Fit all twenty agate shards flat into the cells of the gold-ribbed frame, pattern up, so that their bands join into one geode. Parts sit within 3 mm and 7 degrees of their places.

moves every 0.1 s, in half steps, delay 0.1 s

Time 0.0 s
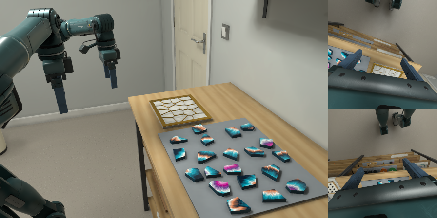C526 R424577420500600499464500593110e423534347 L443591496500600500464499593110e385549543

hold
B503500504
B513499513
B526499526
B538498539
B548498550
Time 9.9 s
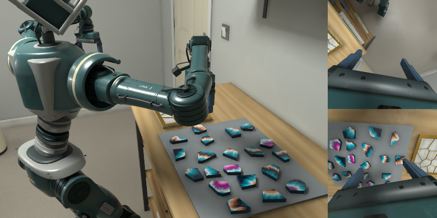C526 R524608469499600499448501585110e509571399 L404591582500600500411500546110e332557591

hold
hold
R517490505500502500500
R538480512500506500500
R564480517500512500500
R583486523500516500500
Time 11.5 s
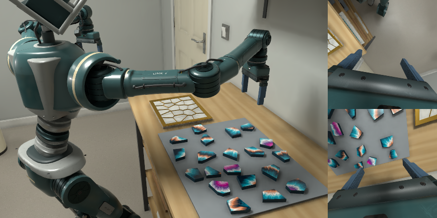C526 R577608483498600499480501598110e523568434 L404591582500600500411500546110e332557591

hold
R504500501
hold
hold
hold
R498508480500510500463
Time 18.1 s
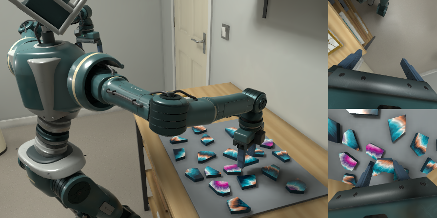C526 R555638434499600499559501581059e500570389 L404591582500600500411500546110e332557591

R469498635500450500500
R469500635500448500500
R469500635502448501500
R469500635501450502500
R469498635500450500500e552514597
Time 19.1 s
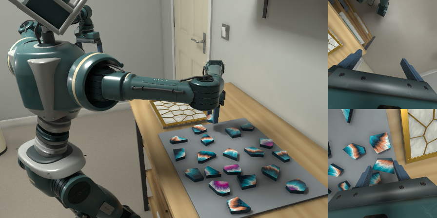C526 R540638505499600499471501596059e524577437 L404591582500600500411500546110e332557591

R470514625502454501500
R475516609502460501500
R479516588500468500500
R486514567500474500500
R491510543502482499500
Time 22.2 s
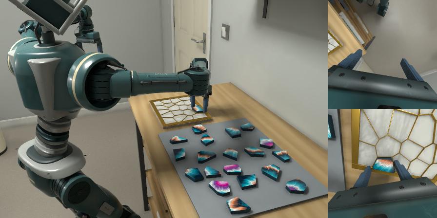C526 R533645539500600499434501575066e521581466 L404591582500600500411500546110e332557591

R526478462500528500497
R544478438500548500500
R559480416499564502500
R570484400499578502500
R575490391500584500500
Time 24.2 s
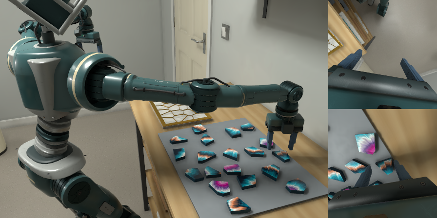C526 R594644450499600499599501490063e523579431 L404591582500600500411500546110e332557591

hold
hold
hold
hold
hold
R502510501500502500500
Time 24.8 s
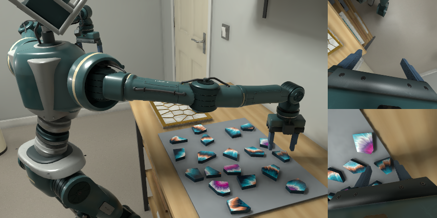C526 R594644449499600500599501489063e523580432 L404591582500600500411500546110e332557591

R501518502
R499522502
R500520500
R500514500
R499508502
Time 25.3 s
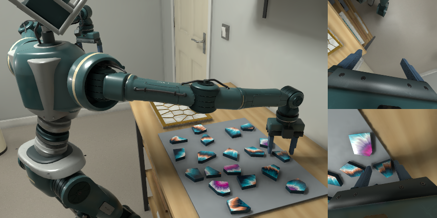C526 R595648450499600500599501488063e523581434 L404591582500600500411500546110e332557591

R500504500
hold
hold
R499500502498500499484
hold
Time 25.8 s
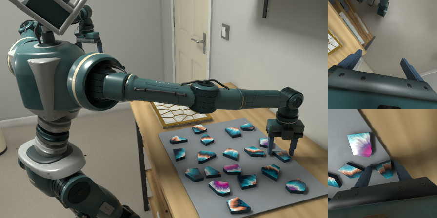C526 R595649450499600499599501488062e523582434 L404591582500600500411500546110e332557591

hold
hold
hold
R501500498500502500497
R500500500500502500497
R500500500500500500497
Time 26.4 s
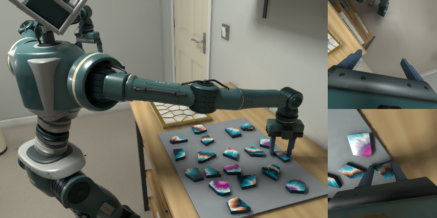C526 R595649450499600499599500487050e523582434 L404591582500600500411500546110e332557591

hold
hold
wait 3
R498500499
hold
hold
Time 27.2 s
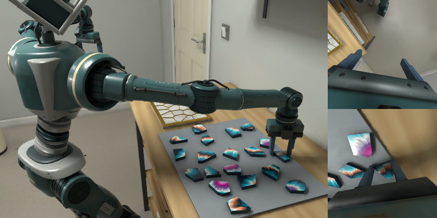C526 R594649450499600499599500487050e523582433 L404591582500600500411500546110e332557591

hold
R500486500
R498474501500498500500
R485468514500492500500
R466468529500484500500
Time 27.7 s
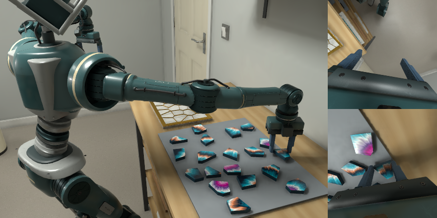C526 R593645451499600499599500490050e522580430 L404591582500600500411500546110e332557591

R441470549500472500500
R422472564502462501500
R407478578502454501500
R397484585500450500500
R391490590499448502500e497490489
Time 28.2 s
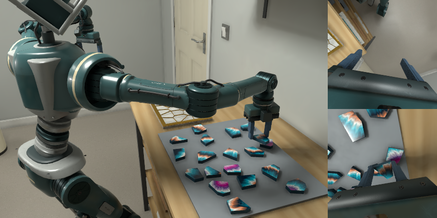C526 R573638468500600499597500524050e519576417 L404591582500600500411500546110e332557591

R391494590499448502500
R392498593501446502500
R391500590501446502500
R393502591499448502500
R393500591500448500500
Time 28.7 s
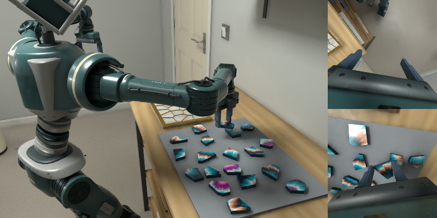C526 R545638491500600498575501566050e521576422 L404591582500600500411500546110e332557591

R393500591500448500500e516502563
R393500589501450502500
R391500588501448502500
R392500586499448502500
R393504589500448500500
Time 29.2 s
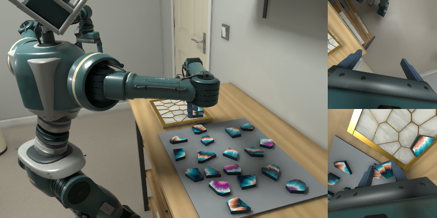C526 R520638512500600499541501591050e524578436 L404591582500600500411500546110e332557591

R396510587502450501500
R402514581502454501500
R413516572502458501500e485504591
R430516558500466500500e484502574
R447512544500474500500
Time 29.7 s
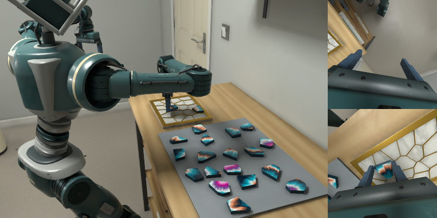C526 R495641534500600499500501600050e522581462 L403591582500600500411500546110e332557591

R464508529499484502500
R478506516501490502500
R491504508
R497502503
R499500502500500500500
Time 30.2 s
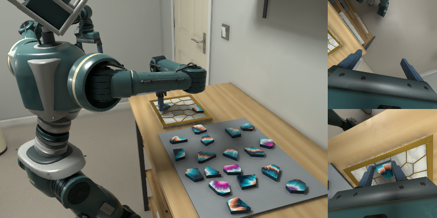C526 R488643539500600499489501599050e519582472 L404591582500600500411500546110e332557591

hold
hold
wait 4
R498508499
R498516499
R498520499500498500500
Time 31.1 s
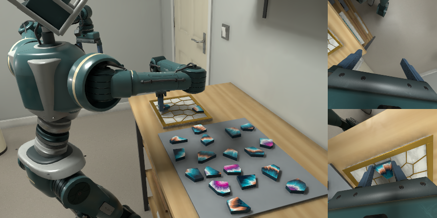C526 R488644540500600499489501599050e519582472 L404591582500600500411500546110e332557591

R499516502
R499512502
R500508500
hold
R500502500500500500507
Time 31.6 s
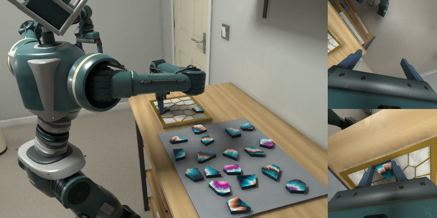C526 R488647540500600499488501599050e519584472 L404591582500600500411500546110e332557591

R500500500
hold
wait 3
R500490500
R501478496
R504472480
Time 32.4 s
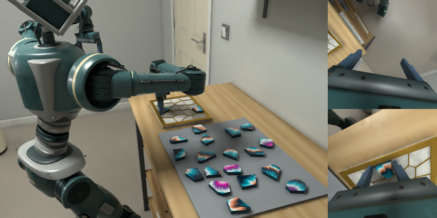C526 R488646540500600499488501599057e519583472 L404591582500600500411500546110e332557591

R508474461499496502515
R514476433497494503500
R517480409496492507500
R521484391498490508500
R522488379497488510500
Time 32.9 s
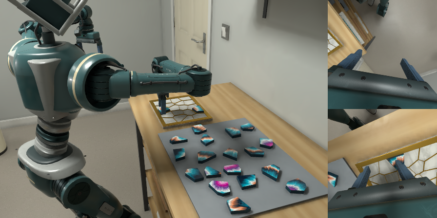C526 R490640527497600498484502599072e523580460 L404591582500600500411500546110e332557591

R523492375497488510500
R523498377495488509500
R523502375496488507500
R523504375498488508500
R523506375497488510500
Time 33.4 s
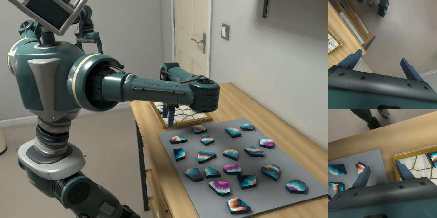C526 R496638491489599495472502596072e519577418 L404591582500600500411500546110e332557591

R525512378497488510500
R522516387498490508500
R518518399498492508500
R516516419496492505500
R512512441497494503500
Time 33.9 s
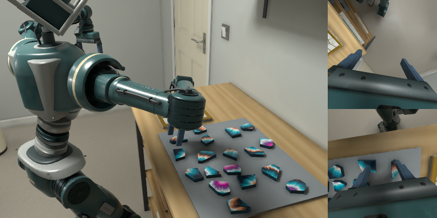C526 R501642462481598493464500593072e503571392 L403591582500600500411500546110e332557591

R509508463
R504504480499498502500
R502502492
hold
hold
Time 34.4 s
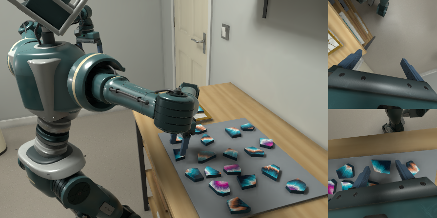C526 R503643455480598491461500592072e500570389 L404591582500600500411500546110e332557591

R500500500
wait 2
R501508498
R501518498
R501524498
R500522500
R500516500
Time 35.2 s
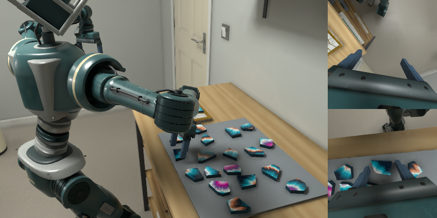C526 R503647454480598491461500592072e501570390 L404591582500600500411500546110e332557591

R500508500
hold
hold
R500500500500500500483
hold
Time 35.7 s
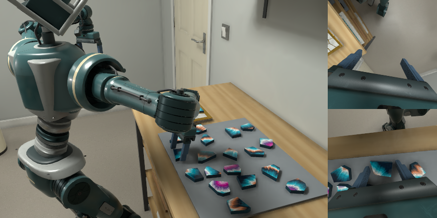C526 R503648455480598491461500592071e501570390 L404591582500600500411500546110e332557591

hold
hold
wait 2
R500488500
R499476504
R502468521500506500500
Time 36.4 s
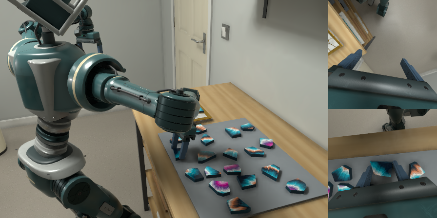C526 R503647455480598491461500592057e501570390 L404591582500600500411500546110e332557591

R505468545500514500500
R508472576500526500500
R511476602500534500500
R513480621500540500500e569520594
R516484632500544500500e563514607
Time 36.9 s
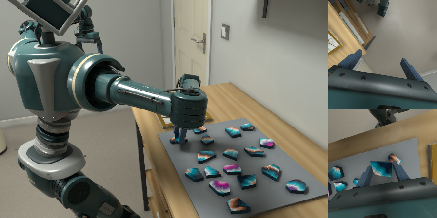C526 R505639476479598496484501599057e512575404 L404591582500600500411500546110e332557591

R517490637500546500500e555510613
R515496636499546502500
R517498637500546500500
R517498637502546501500
R517500637502546499500
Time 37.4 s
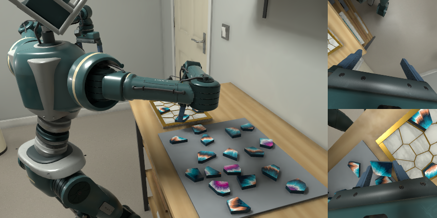C526 R510638512479598504526502597057e523578435 L404591582500600500411500546110e332557591

R519500637501546498500
R518500639501546498500
R519502637502546501500
R519506636502546499500
R520510634501544498500
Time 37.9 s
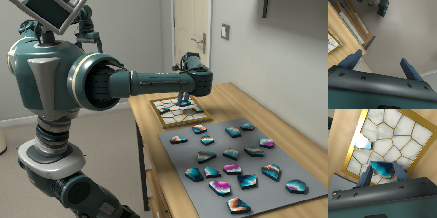C526 R515638544482598511559502581057e522580461 L404591582500600500411500546110e332557591

R518516625501542498500
R516520612502538499500
R515518588502532499500
R513516567501524498500
R512512543501516498500
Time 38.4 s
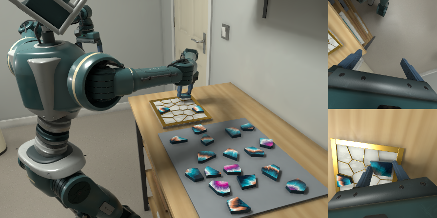C526 R519642574488598516583501555057e507582493 L404591582500600500411500546110e332557591

R507508525501508498500
R505504512502504499500
R503502505
R504502501
hold
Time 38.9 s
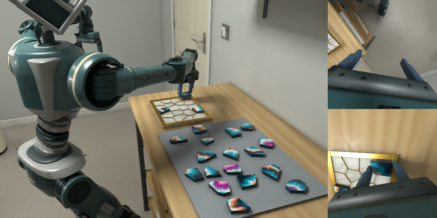C526 R520643578489598517586500552057e504582497 L404591582500600500411500546110e332557591

hold
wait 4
R500508500
R502514501498502499500
R500518500
R499516502
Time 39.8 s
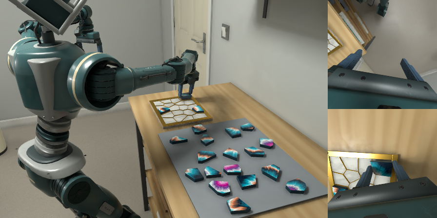C526 R520645578490598517586500551057e503583498 L404591582500600500411500546110e332557591

R500514500
R500508500
hold
R500500500500500500508
R500500500
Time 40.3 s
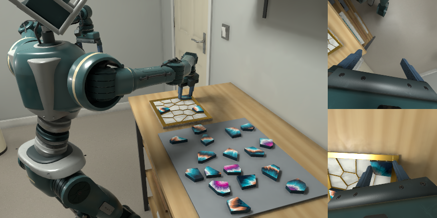C526 R520647578490598517586500551057e502584498 L404591582500600500411500546110e332557591

hold
hold
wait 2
R500490500
R501480496
R510474480500504500500
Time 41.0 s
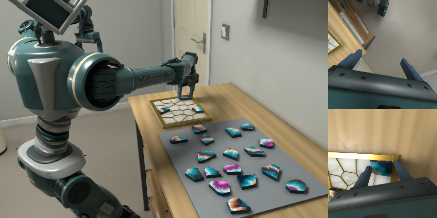C526 R520646578490598517586500551065e502584498 L404591582500600500411500546110e332557591

R519476460499510502519
R531478432497516503500
R540480410495522503500
R548484389495526503500e562482392
R551490380495528503500
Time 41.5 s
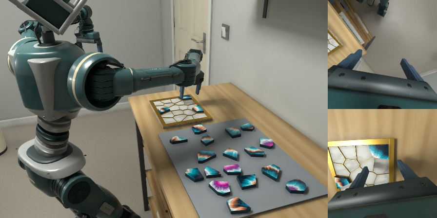C526 R526640565491598516591502541084e514581484 L404591582500600500411500546110e332557591

R554494377493528502500
R554496377493528502500
R554498377493528502500
R555500375493528502500
R554502377492528500500
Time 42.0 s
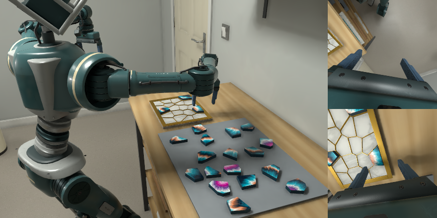C526 R539639533493599513599505516084e524578454 L404591582500600500411500546110e332557591

R554502377492528500500
R553502376491528501500
R554500377494528500500
R554502377492528500500
R555502375492528500500
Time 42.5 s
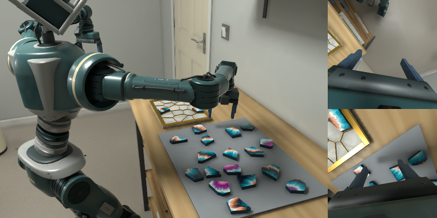C526 R554639497496600508599505488084e521576425 L404591582500600500411500546110e332557591

R555506375492528500500
R554512378492528498500
R550516386492526498500
R544518398492524498500
R535516421494518498500
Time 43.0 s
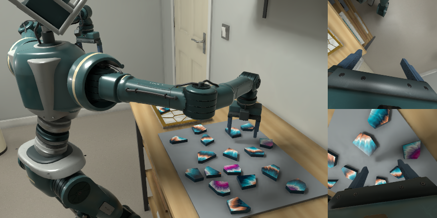C526 R566641468498600502594503465084e517575413 L404591582500600500411500546110e332557591

R526514441496512499500
R516508463496508499500
R508504480
R505502491498502499500
hold
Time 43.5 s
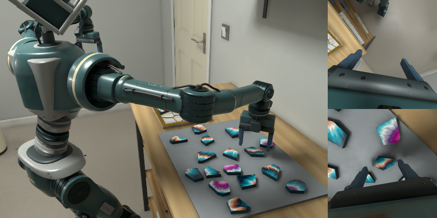C526 R572644453499600499589500455084e515575409 L404591582500600500411500546110e332557591

hold
hold
hold
R499508502
R499518502
R500522500
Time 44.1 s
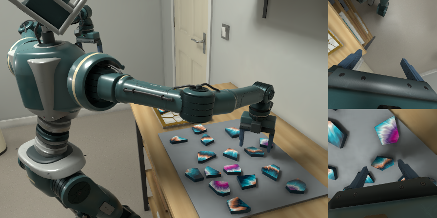C526 R573646453499600499589500455084e515576409 L404591582500600500411500546110e332557591

R500520500
R500514500
R500508500
hold
hold
